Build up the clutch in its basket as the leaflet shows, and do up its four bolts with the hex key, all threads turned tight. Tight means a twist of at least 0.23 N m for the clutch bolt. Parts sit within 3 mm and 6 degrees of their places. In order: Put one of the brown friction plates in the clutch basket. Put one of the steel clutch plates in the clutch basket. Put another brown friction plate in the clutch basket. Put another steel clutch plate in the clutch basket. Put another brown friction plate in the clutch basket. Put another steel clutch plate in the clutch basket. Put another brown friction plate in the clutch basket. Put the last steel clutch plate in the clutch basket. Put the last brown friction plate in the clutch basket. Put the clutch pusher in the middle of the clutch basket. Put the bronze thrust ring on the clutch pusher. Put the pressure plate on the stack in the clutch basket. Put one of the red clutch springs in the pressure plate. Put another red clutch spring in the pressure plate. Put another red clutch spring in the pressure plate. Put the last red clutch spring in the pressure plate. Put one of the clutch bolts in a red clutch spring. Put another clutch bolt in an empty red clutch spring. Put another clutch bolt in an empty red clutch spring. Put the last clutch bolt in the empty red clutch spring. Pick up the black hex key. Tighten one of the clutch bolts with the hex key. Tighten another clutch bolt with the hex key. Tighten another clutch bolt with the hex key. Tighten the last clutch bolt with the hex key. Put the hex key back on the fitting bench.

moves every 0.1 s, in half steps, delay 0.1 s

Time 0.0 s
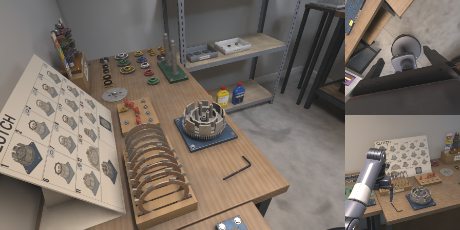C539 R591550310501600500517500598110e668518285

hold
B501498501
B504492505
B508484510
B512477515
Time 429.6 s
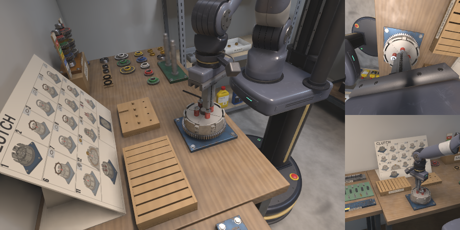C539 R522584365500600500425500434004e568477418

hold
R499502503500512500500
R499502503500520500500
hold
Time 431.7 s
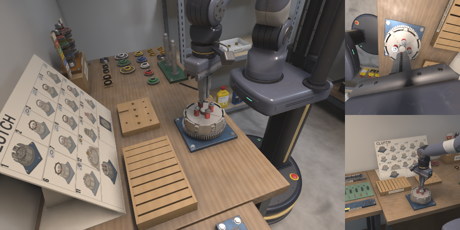C539 R519581374500600499431500428004e570475424

R497500518
R500500507
hold
hold
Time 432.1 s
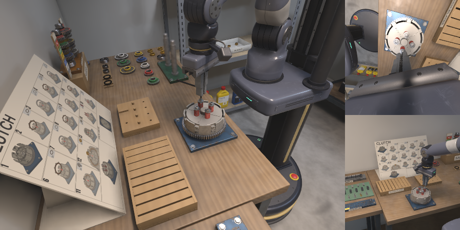C539 R518581377500600500433500426004e571474425

hold
R498502501
R498506501499498498500
R499508503
R501510502500500500500
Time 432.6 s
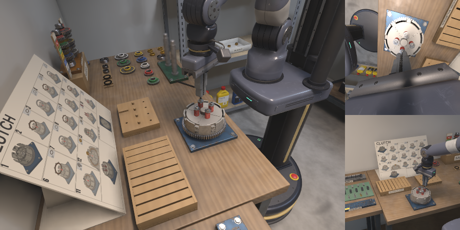C539 R518582377501600499434500425004e570475424

hold
hold
R499500503
hold
R499500503500508500500
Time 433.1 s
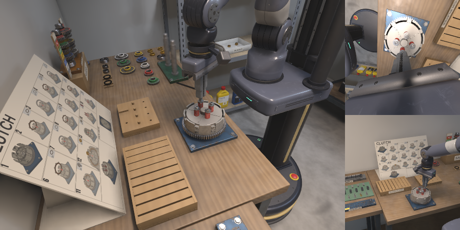C539 R518583377500600500433500425004e569475424

R501500502500546500500
R501502502500588500500
R501502502500608500500
R501502502499610498500
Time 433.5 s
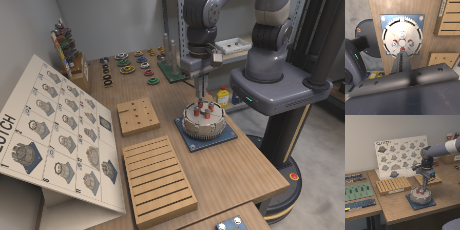C539 R518583377500600500408500461004e569475424

R499502503499610498500
R499502503499610498500
R499502503500612500500
R499502503500612500500
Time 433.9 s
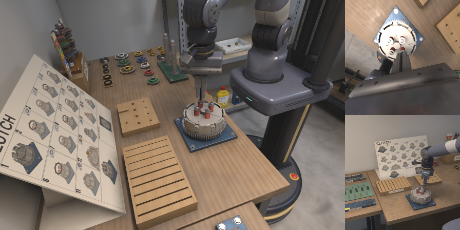C539 R518583377500600499409500541004e569475424

R499502503499612498500
R499502503499612498500
R499502503500610500500
R499502503500610500500
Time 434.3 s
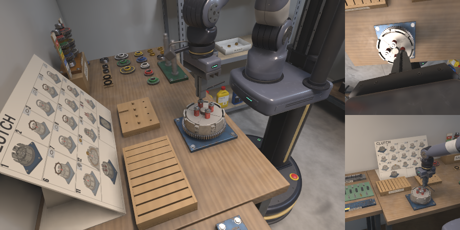C539 R518583377500600499469501595004e569475424

R499502503499612498500
R499502503499612498500
R499502503502612499500
R499502503502610499500
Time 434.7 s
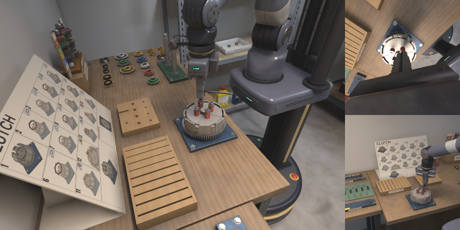C539 R518583377500600499549500587004e569475423

R499502503500612500500
R499502503500612500500
R499502503500610500500
R501502502500612500500
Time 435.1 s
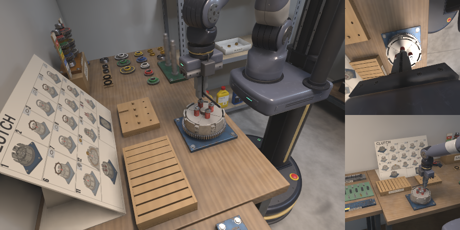C539 R518583377501600500598500522004e569475423

R501502502500612500500
R501502502500602500500
R499502503500564500500
R499502503500524500500
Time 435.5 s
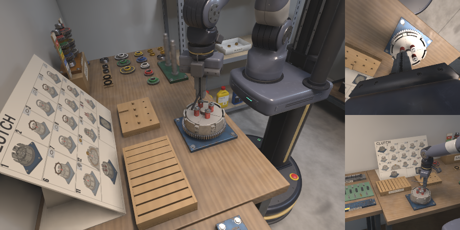C539 R518583377500600500586500448004e569475424

hold
hold
R499482503500460500500
R499466503500416500500
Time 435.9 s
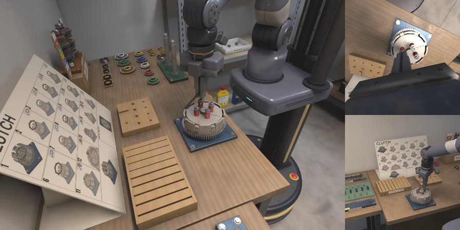C539 R518583377500600500585500447004e570475424

R501472502500392500500
R501490502500384500500
R500500500500382500500
R501502502498382501500
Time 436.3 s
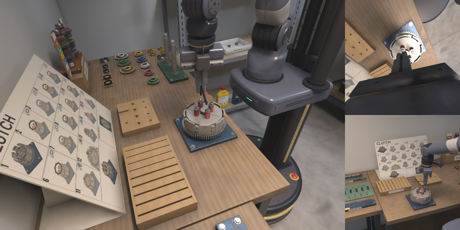C539 R518578377500600500597500525004e571474425

R501502502498380501500
R501500502501380502500
R498502501501380502500
R501502502500380500500
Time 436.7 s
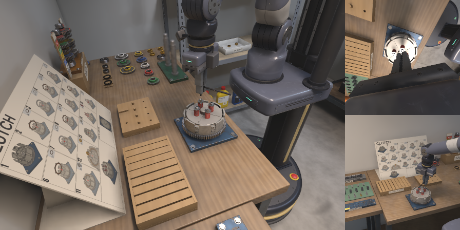C539 R518579377500600500541500591004e571474425

R501502502500380500500
R501500502500380500500
R499500503500380500500
R499500503500380500500
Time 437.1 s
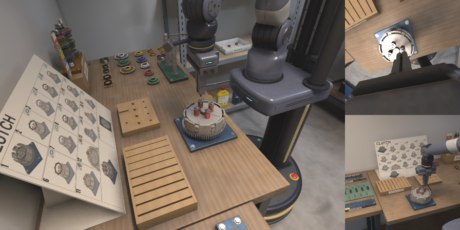C539 R518579377501600500455500589004e571474425

R501502502499380503500
R501502502499378503500
R501500502501378502500
R498500501500380500500
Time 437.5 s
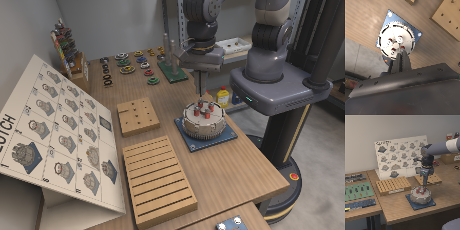C539 R518580377500600500402500519004e571474425

R500502500500382500500
R501502502501380502500
R502502503501380502500
R499502503500378500500
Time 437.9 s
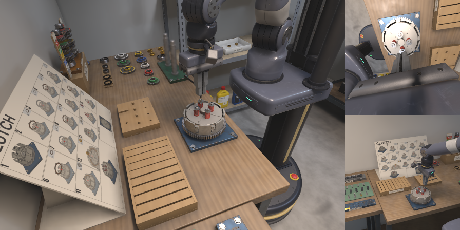C539 R518580377500600500424500436004e570474424

R499504503500380500500
R501506502498390501500
R501508502498432501500
R501510502500474500500
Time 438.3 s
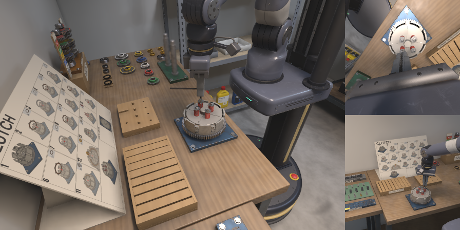C539 R518582377500600499496499400004e570475424

R501508502
hold
hold
R499500503500550500500
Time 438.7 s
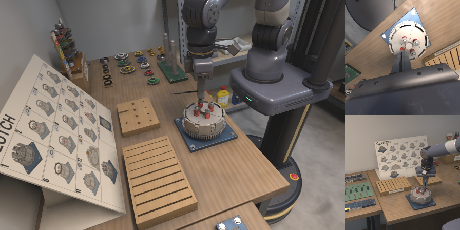C539 R518583377500600500501500400004e569475424

R499500503500598500500
R501500502500616500500
R501500502500616500500
R501500502499618498500
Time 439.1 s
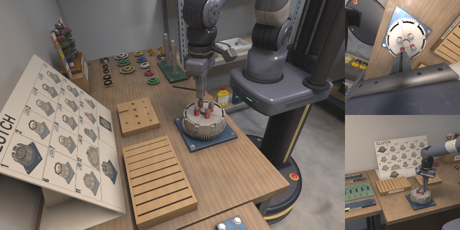C539 R518583377500600500437500422004e569475424

R501500502499620498500
R500500500499618498500
R500500500500618500500
R499500503499618498500
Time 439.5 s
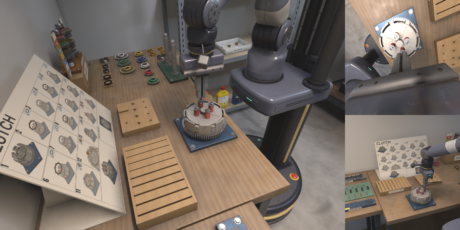C539 R518583377500600500400500499004e569475423

R499500503499618498500
R499500503499618498500
R501500502500618500500
R501500502500618500500
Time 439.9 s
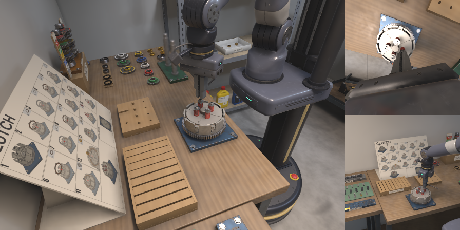C539 R518583377500600499436501577004e569475424

R501500502499618498500
R499500503499618498500
R499500503499620498500
R499500503500618500500
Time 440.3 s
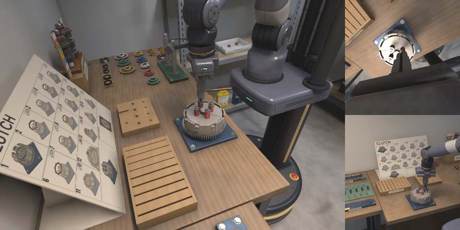C539 R518583377500600499519500598004e569475424

R499500503500618500500
R499500503500618500500
R501500502499618498500
R501500502499620498500
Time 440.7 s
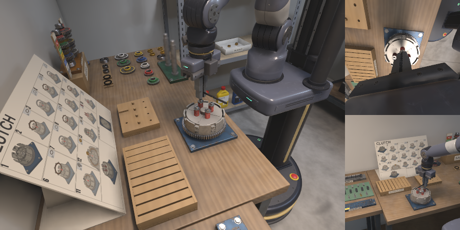C539 R518583377500600500588500548004e569475424

R501500502500618500500
R501500502502618499500
R499500503499612498500
R499500503499568498500
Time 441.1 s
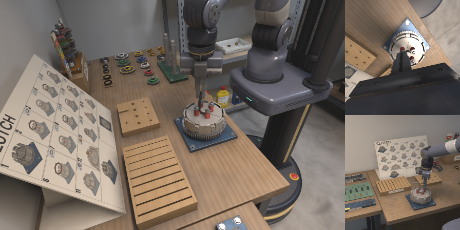C539 R518583377500600500593500462004e569475424

R501500502500524500500
hold
hold
R499482503500460500500
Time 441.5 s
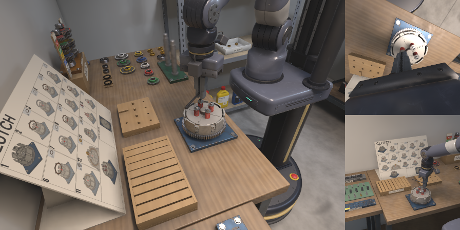C539 R518583377500600500583500444004e569475424

R499466503500418500500
R501472502500396500500
R500490500500384500500
R500500500500380500500
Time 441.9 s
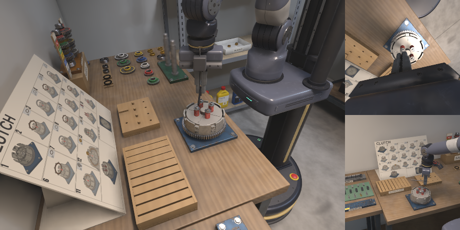C539 R518578377501600500600499502004e571474425

R501502502498380501500
R501502502498380501500
R499500503501380502500
R499500503501378502500
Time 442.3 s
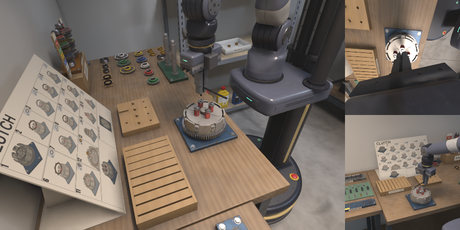C539 R518579377501600500561500580004e571474425

R501502502500380500500
R501502502500380500500
R500502500500380500500
R501500502500380500500
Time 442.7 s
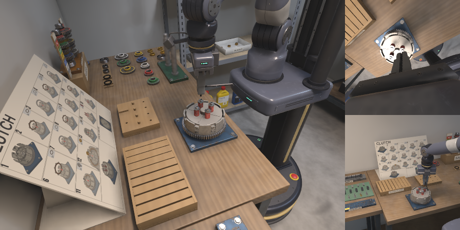C539 R518579377500600500475500597004e571474425

R499500503498382501500
R499502503498380501500
R501502502501378502500
R501500502501380502500
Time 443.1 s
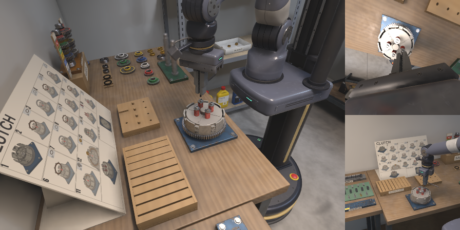C539 R518580377500600499409501541004e571474425

R501500502500380500500
R499502503500382500500
R498502501501378502500
R501500502499378503500
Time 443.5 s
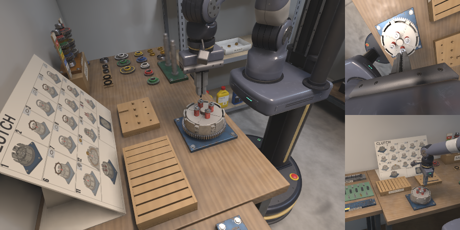C539 R518580377501600500411500455004e570474424

R501500502498380501500
R501504502500382500500
R500508500501388502500
R501510502501430502500
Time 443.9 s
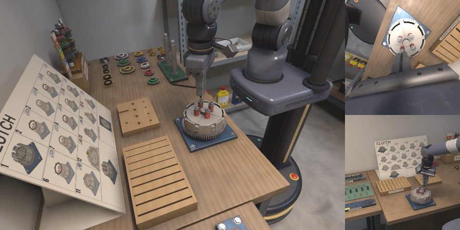C539 R518581377500600500480500402004e570475424

R501510502500474500500
R499506503
hold
hold
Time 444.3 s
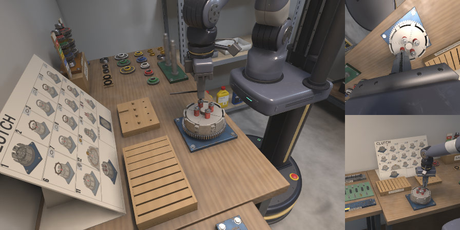C539 R518583377500600500501500400004e569475423

R501500502500550500500
R501502502500598500500
R501502502500616500500
R501502502499618498500
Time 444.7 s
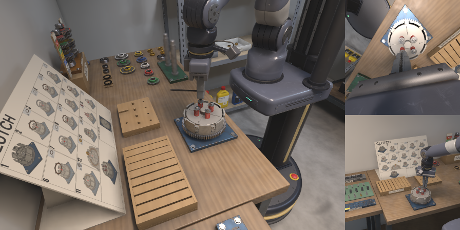C539 R518583377500600500456500410004e569475423

R501502502499620498500
R501502502499620498500
R501502502500620500500
R501502502500620500500
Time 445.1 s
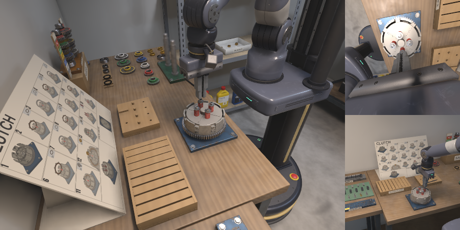C539 R518583377500600499403500477004e569475424

R498502501499620498500
R498502501499618498500
R501502502499618498500
R501500502499618498500
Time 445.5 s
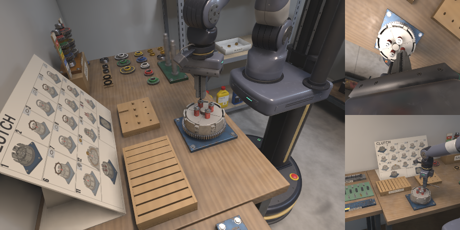C539 R518583377500600500421500561004e569475423

R501500502499620498500
R501502502499618498500
R501502502500618500500
R499502503500618500500
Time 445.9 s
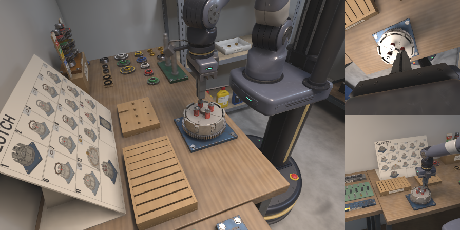C539 R518583377500600500497500600004e569475423

R499500503499620498500
R499500503499620498500
R501500502500618500500
R501500502500618500500
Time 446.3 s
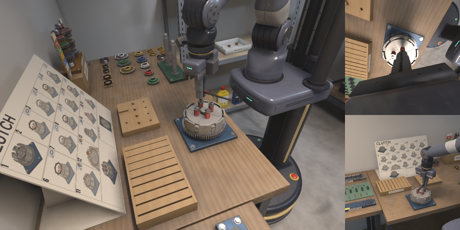C539 R518583377501600500576500565004e569475423

R501500502500618500500
R501500502499618498500
R501500502499618498500
R501500502500610500500
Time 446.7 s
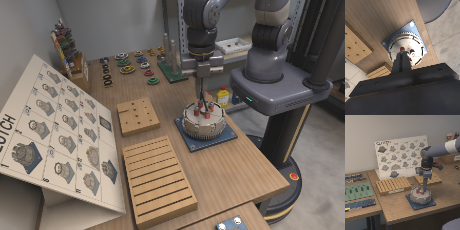C539 R518583377500600500599500483004e569475423

R501500502500570500500
R501500502500526500500
hold
hold
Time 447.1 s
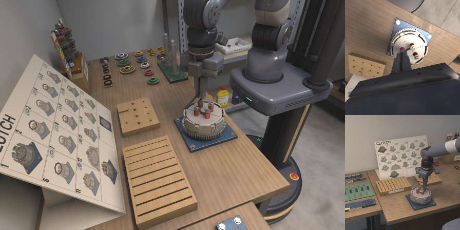C539 R518583377500600500583500444004e569475423

R499482503500460500500
R499466503500418500500
R501472502500396500500
R500490500500386500500
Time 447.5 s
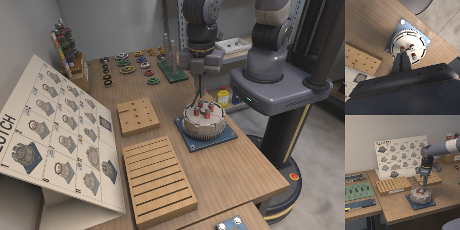C539 R518579377500600500598500481004e571474425

R500500500500380500500
R501502502500378500500
R501502502498382501500
R499502503498380501500
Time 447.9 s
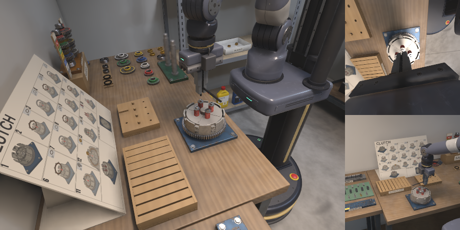C539 R518579377500600500577500564004e571474425

R499500503500380500500
R501500502501380502500
R500502500501380502500
R501502502500378500500
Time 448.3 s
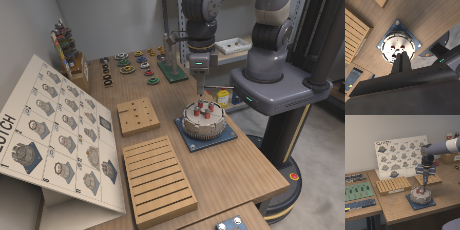C539 R518579377500600500498500600004e571474425

R499502503500380500500
R499500503500380500500
R501500502500380500500
R501502502498380501500
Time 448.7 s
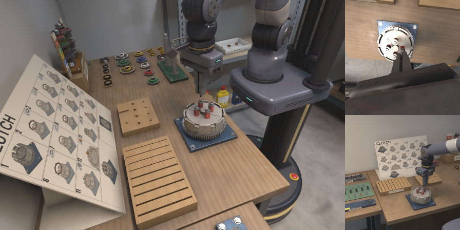C539 R518580377501600500420501560004e570474425

R501502502499380503500
R499500503501380502500
R501500502501380502500
R500502500500380500500
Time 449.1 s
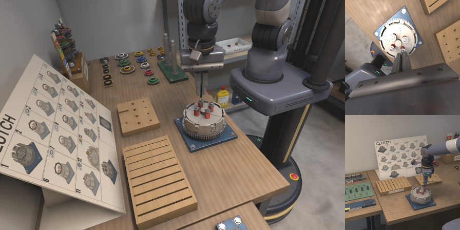C539 R518580377500600500403500475004e570474424

R501502502500380500500
R499502503500378500500
R499502503499380503500
R501506502499388503500
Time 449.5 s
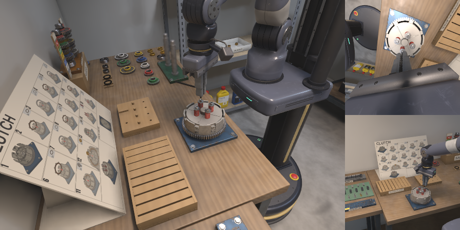C539 R518581377501600500459500409004e570474424

R501510502500430500500
R500512500500474500500
R500506500500496500500
R501502502
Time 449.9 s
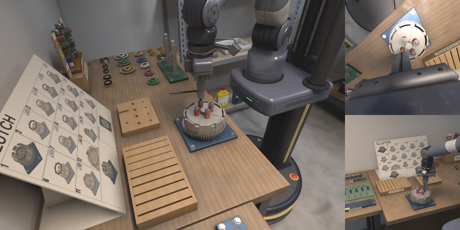C539 R518583377500600500500500400004e569475423

hold
hold
R501500502500548500500
R501500502500598500500
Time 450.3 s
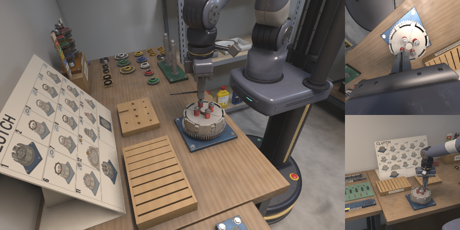C539 R518583377500600500487500401004e569475423

R501500502499616498500
R501500502499618498500
R501500502499618498500
R501500502500618500500
